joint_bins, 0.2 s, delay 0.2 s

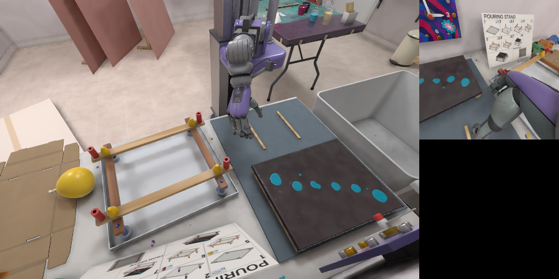R joints 33 104 102 13 -71 28, 656 -295 168, 25 42 -87, 63 -75 -19, 77, tips 15 -3 122, 21 88 123, 5 89 123, -12 89 120, -28 95 102. Torso joints 513. Base. Camera 1040 -566 639, -62 19 -76, 33 94 -3

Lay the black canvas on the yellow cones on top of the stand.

126 126 124 128 129 157 130 128 134 128 128 123 128 128 127 128 128 127 128 128 126 129 128 128 128 128
